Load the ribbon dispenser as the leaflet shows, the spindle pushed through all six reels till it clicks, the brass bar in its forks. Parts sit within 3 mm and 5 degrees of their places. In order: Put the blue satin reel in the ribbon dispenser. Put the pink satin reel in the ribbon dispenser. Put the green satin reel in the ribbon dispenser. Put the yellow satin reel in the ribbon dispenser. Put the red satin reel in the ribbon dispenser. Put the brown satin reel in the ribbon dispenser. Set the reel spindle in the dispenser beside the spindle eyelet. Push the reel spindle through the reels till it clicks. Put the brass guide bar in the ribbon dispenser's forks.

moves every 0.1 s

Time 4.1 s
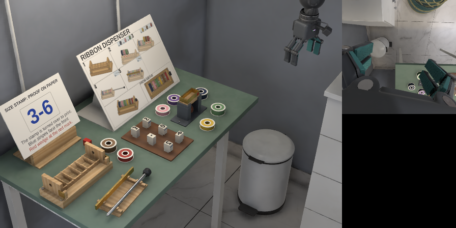C536 R622730654500600500423500437112e726615633

hold
B500500503
B500500510
B500500521
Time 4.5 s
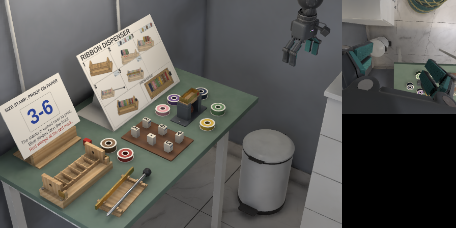C536 R620730653500600500423500436112e724615634

R498500499 B500500531
B500500541
B500500550
B500500558
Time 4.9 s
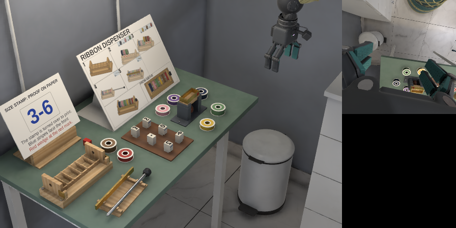C536 R599730642500600500433500426112e707615637

R499500499 B500500565
B500500571
R499500499 B500500575
B500500579
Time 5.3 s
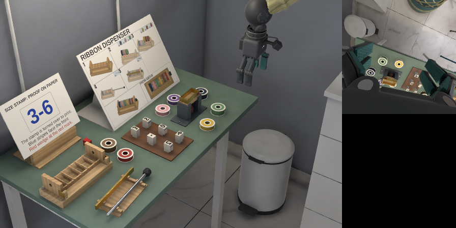C536 R569730620500600500451500413112e678615639

B500500581
B500500580
R500499499 B500500578
B500500577
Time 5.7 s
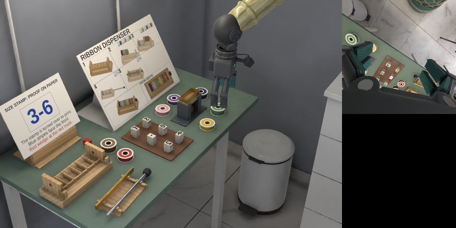C536 R544730588500600500473500404112e644615632

B500500572
B500500567
B500500561
B500500552
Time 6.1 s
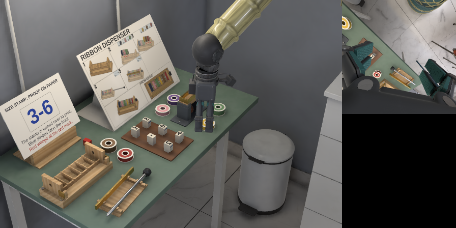C536 R529730558500600500492500400112e617615621

B500500543
R501500501 B500500535
B500500525
B500500514
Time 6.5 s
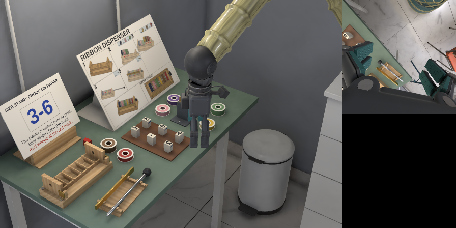C536 R524730544500600500501500400112e605615613

R501499502
hold
hold
hold
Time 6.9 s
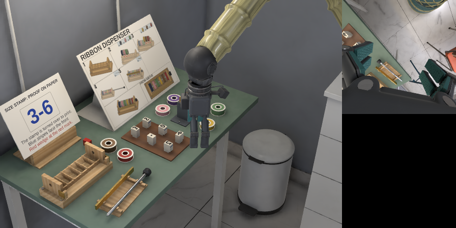C536 R524730543500600500502500400112e604615613

hold
Re501496495
Re505488484
Re507481474
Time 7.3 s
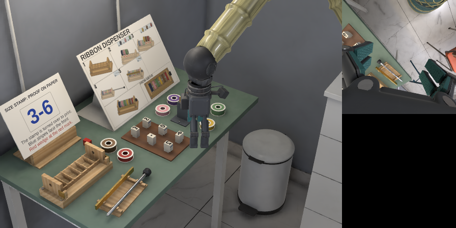C536 R524730544500600500502500400112e605613610

Re508479469
Re508480468
R500500500e508482468
Re507483468
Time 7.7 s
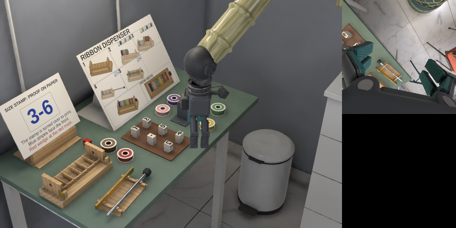C536 R524730543500600500502500400112e608605596

Re507485467
Re507486466
R500500499e506488467
Re504491473
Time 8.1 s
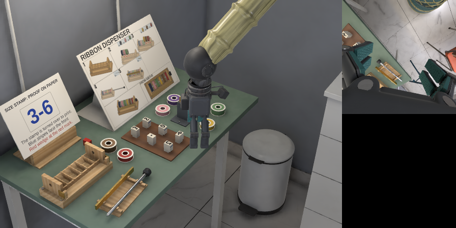C536 R524730543500600500502500400112e611599582

hold
hold
hold
R500497502500504499460
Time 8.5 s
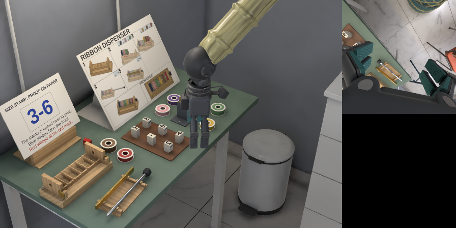C536 R524730543500600500501500400112e611598579

R500494503500508497460
R499493509500511495460
R498494516499514493474
R498495523499516493500
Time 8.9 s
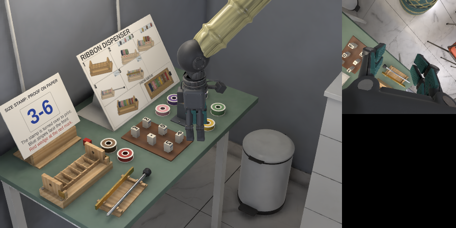C536 R523727549508600498483500401070e611598579

R498496528499517493500
R498498531498517493500
R498500535498517493500
R498502538497516493500
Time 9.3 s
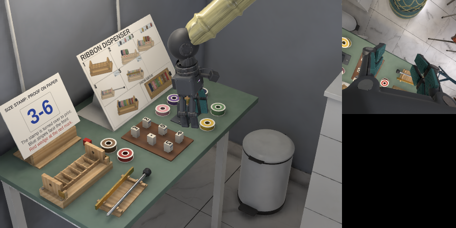C536 R523726563517598492458500409070e610600584

R499502539497516493500
R500503540496516493500e496511527
R500503542496516493500e497512530
R500505544495516493500
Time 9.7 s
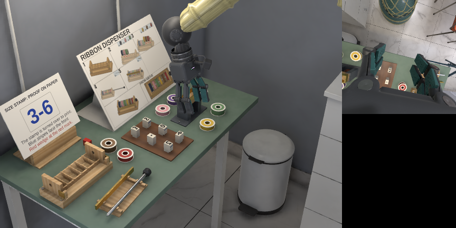C536 R523728581524595480437500422070e608604596

R501506545495516494500
R502507546495516494500
R503507547494515494500
R503508549493515494500
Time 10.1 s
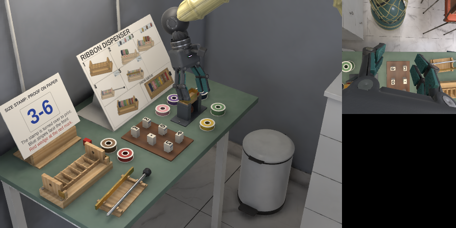C536 R524731602526590465421499439070e608611610

R503509549493516495500e503521537
R504510549493516495500e505522538
R505511549492515495500e506524536
R505512549492515496500e507525535
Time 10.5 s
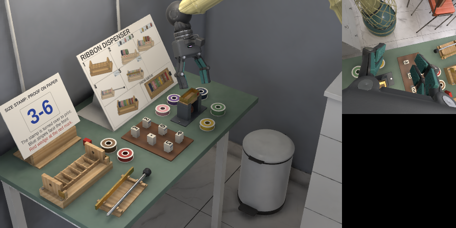C536 R526735623522583449408500460070e610620626

R506513549492515497500e509526536
R507513549491515497500
R508514549491514497500
R508515548491514498500
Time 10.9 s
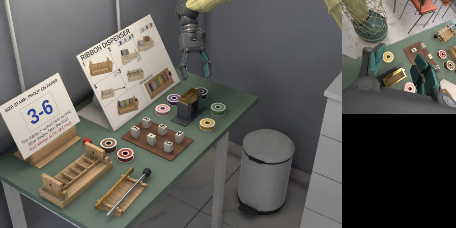C536 R529742645513574434402500481070e614632641

R508516547490515499500
R509518548490515499500
R509519546490514500500e515537533
R509521545490514500500e517540533
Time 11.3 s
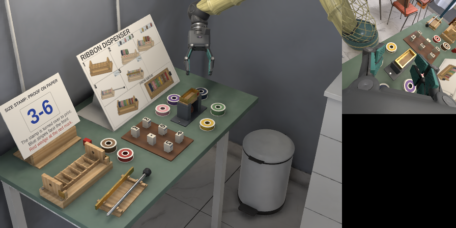C536 R532750666497563422400500503070e620647655

R511523543489514501500
R511526540489514502500
R510529536489514502500
R508530529490513502500
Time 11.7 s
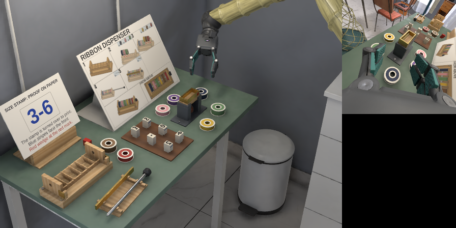C536 R536761683481550416402500521070e628665668

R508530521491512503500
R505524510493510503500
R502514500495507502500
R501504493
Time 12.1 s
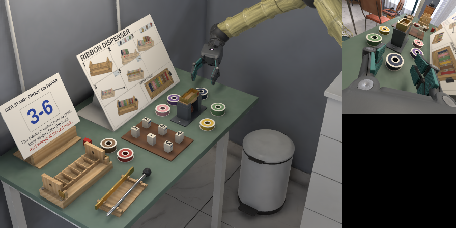C536 R539774692467538414407501536070e634676673

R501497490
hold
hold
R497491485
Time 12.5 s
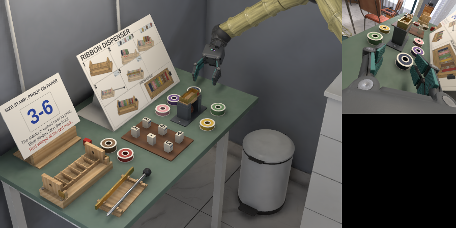C536 R540775692466539414407501537070e636671672

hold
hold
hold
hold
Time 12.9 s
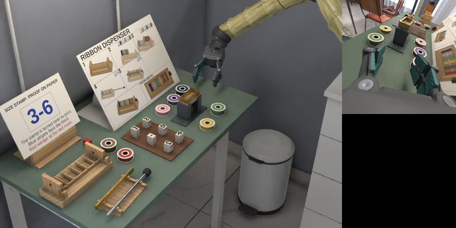C536 R540775690467540414407501537070e636669672

hold
hold
hold
hold
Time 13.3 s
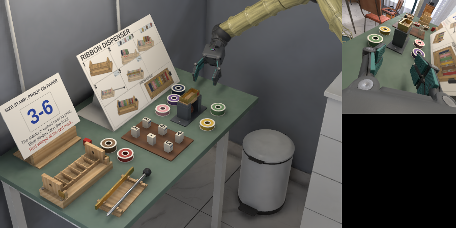C536 R540773690466540415407500537070e636670672

R494487490502499501500
R495479485505499500500
R494471477508499498500
R493468471509499496500e481484488
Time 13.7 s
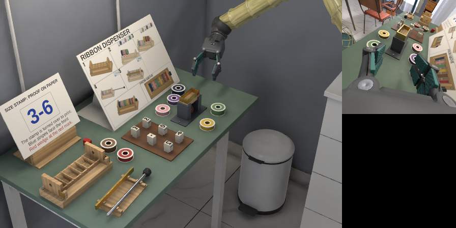C536 R538763685467547418407498537070e636660668

R492468467510499496500e474479482
R493471466510499497500e476482482
R493475464509499497500e472484479
R493479464509499496500e471486479
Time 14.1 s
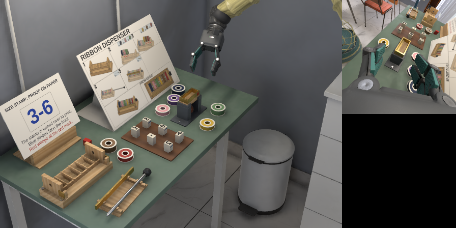C536 R536751671470560426407498536070e629636651

R491483464509499496500e477490482
R492485464508500497500
R492489465508500497500
R492492467508500497500
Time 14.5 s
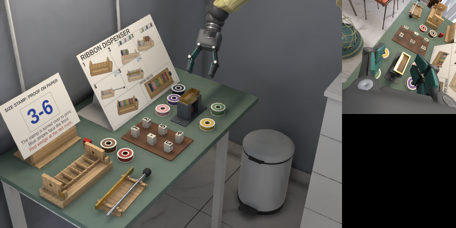C536 R532743652474571435406498535070e623623637

R492495468507500496500
R493497471506500497500
R493499472506500497500
R495500469507500497500
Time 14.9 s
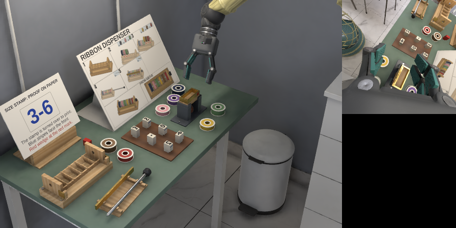C536 R529742638477579443407499535070e618616625

R494495460508500497500
R493492454508500497500
R493493452508499498500
R493496455508499498500
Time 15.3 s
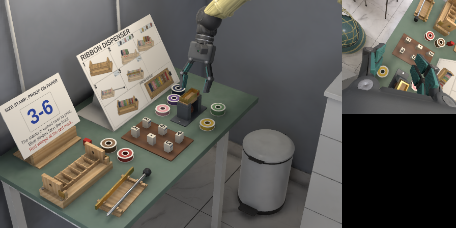C536 R525740619481586452406498535070e613606606

R493498459507500497500
R493500463506500497500
R493502466506500498500
R493500462506500498500
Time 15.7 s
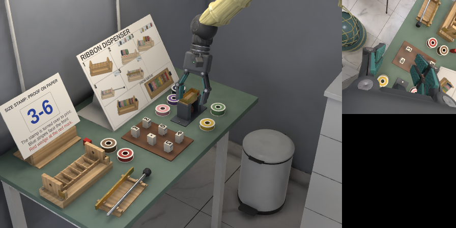C536 R522740603484591461406498535070e608602589

R493497457507500498500
R494498459506500498500
R494500469505500498500
R496501479503500498500
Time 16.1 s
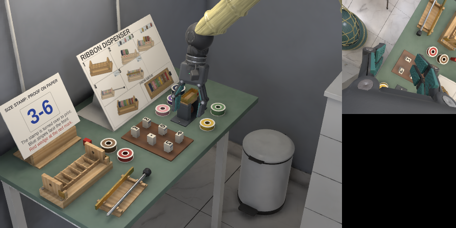C536 R519739588487594470406498534070e604600570

R498500488
hold
hold
hold
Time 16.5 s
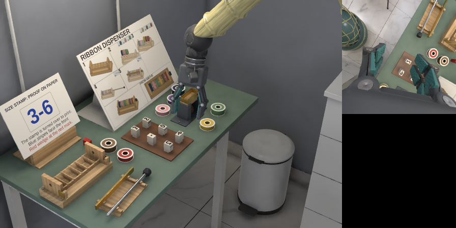C536 R519739586488595470406499535070e603600567

R500499500500496500494
R501497500500491500492
R502497502500487500500
R503497505499484499500
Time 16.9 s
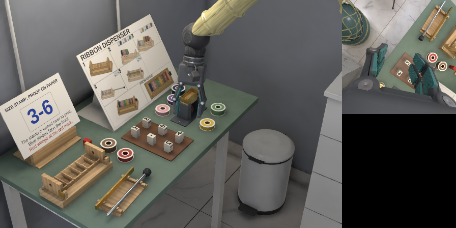C536 R519738586492595468402499520062e603600569

R503497506499482499500
R503498507499482500500
R504498508499482500500
R505498509499481500500
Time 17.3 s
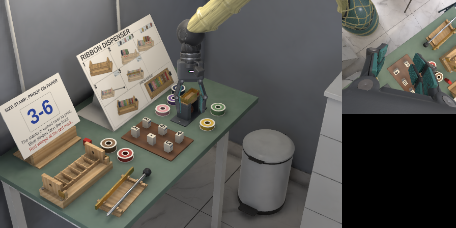C536 R521737590502594466400499492062e603602577

R504498510499481500500
R503498511499482499500
R503499511498482499500
R503499512498481499500
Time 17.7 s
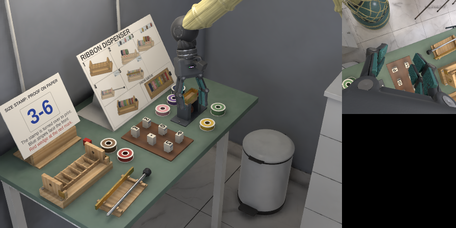C536 R522737595512593466406500465062e602604584

R503499514498482499500
R503499514499482499500
R502500514499482499500
R502500515498482498500
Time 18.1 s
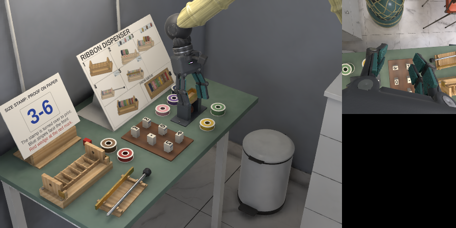C536 R524737601523592468420500441062e600607591

R501500517498482498500
R501501518498481498500
R501500518498481498500
R501500517498482497500
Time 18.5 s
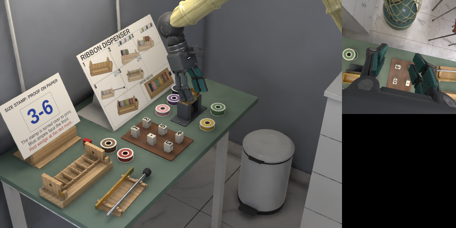C536 R524737609534590473439499421062e597612597

R500501518499482497500
R499502519499482497500
R499501520499482496500
R499502521499482496500
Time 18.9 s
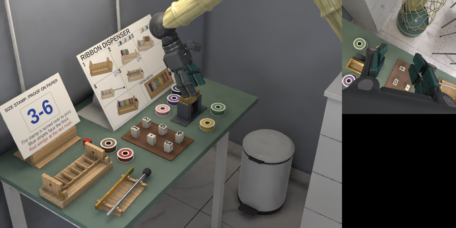C536 R524737618545587482463500407062e593617601

R497502521499482496500
R496503521499482495500
R496503522500482495500
R496504523500482495500
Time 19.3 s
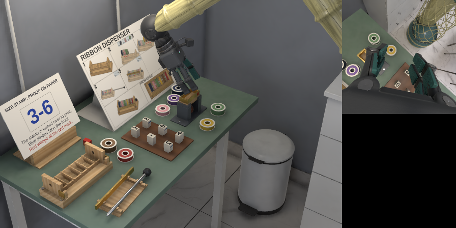C536 R522739628554584495490500401062e588622603

R495503523500483494500
R494505523501483494500
R492505524501482494500
R492505525502482494500
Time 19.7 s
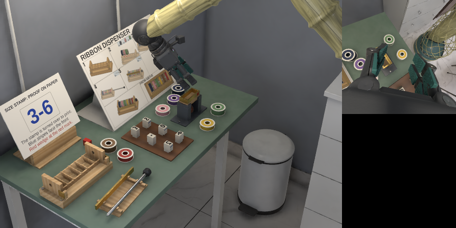C536 R519741639562578510516500401062e581629604

R491506525502483493500
R490507525503483493500
R489509526504483493500
R489510526504483493500e483518496
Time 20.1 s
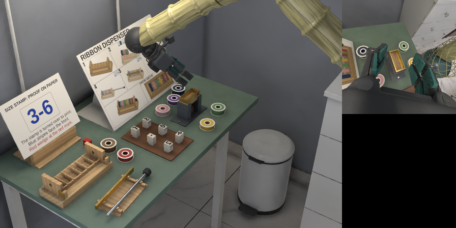C536 R515744650565571529540500408062e574636602

R488511526504483493500e483519496
R487512527505483492500e482520493
R486514526507484492500e481521490
R486516525507484493500
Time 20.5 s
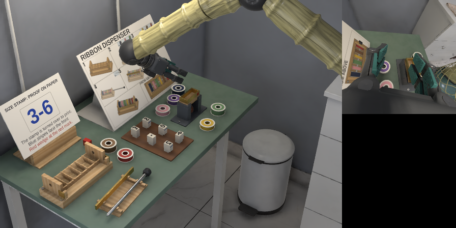C536 R509750662564560549561500421062e566645600

R486518523508484493500
R486521521509484492500
R487525517509485493500
R490526514508487494500
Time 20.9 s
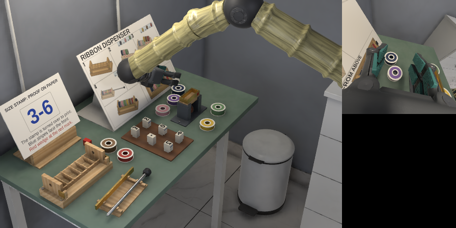C536 R503760671557546568577500436062e557656594

R494523509507490495500
R497517503505493497500
R499509500503496499500
hold
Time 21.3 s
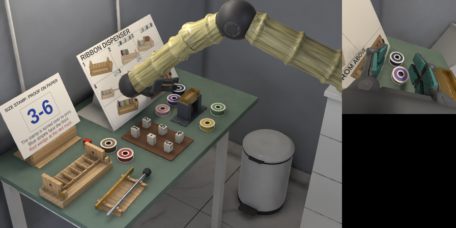C536 R502766673553539576582500443062e552663590

hold
hold
R506505507e502501508
R512510515e503503513
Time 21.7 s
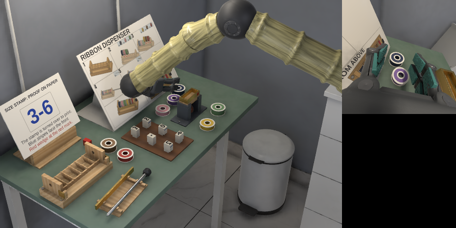C536 R503767675553539576582501443062e553663591

R518515522
R518515524
R515513520
R511509513
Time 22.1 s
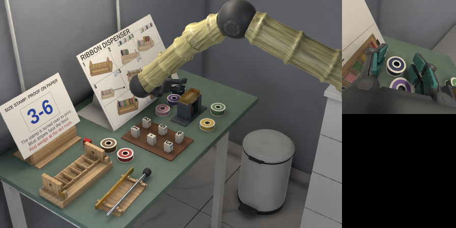C536 R510774684553539575582500443062e554666597

R506504507
R503500503
hold
hold
R500499499
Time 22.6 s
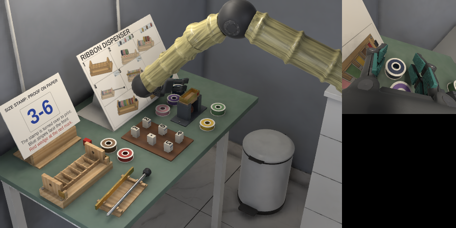C536 R512774686553539576582501443062e554666598

hold
R500499498
R499498497
hold
hold
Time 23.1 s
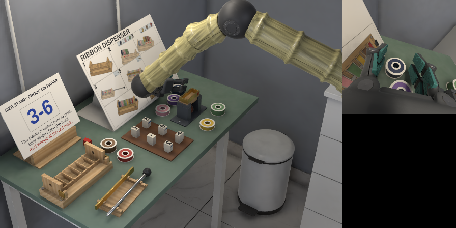C536 R511774685553539576582501443062e554666597

hold
R501507501
R502515502
R502518502
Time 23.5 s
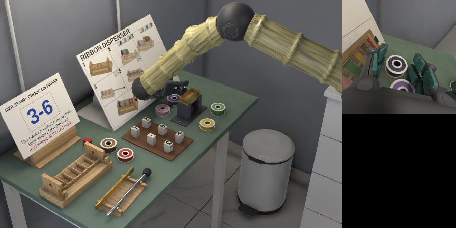C536 R512778686553539576582501443062e553669598

R502516502e498512506
R502509501499500500500e500506505
Re500502502
R500503500500500500460
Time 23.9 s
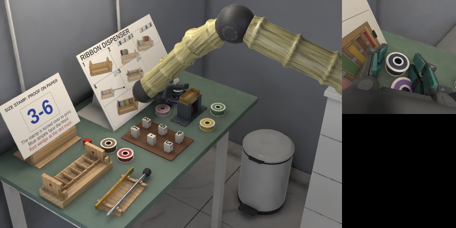C536 R512781686553540575582500443062e553671599

R500503500501500500460
R500503500501500500460
R500503501500500500490
R501503501500500500490
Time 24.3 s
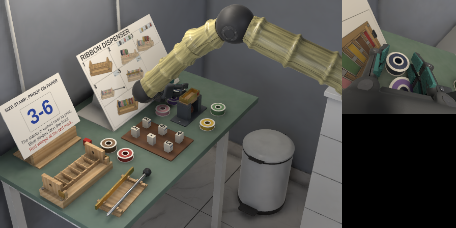C536 R512781686553539575582499443055e553671599

R501503501501500501490
hold
R501503502
hold
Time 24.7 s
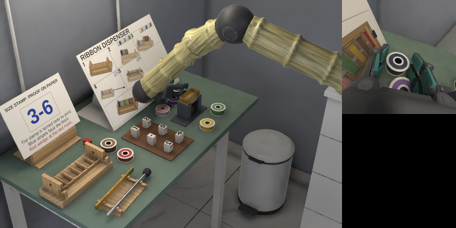C536 R512781686553539575582500442055e552671599

hold
hold
R501491501
R501479501
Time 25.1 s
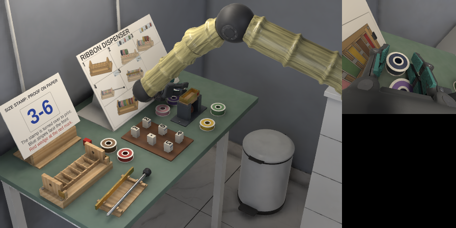C536 R512779686553539575582500443055e553670598

R499469499498501501500e512475504
R497467494496501502500
R493472490495500504500
R489477485494500505500
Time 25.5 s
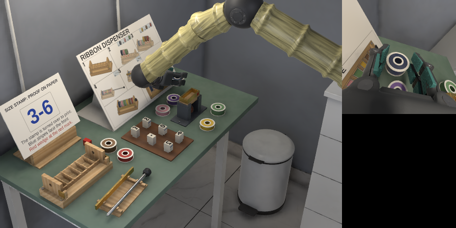C536 R510766684551546573582500442055e558659599

R485478480492500505500
R482479475491500505500
R478480469491501506500
R475482465491501507500e510485501
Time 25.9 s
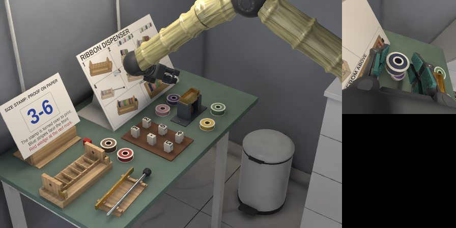C536 R501758672547559565582500442055e562650599

R472483461490500507500e508487501
R471484459489500507500e505490499
R468486455490500507500e502494496
R468488454490501508500
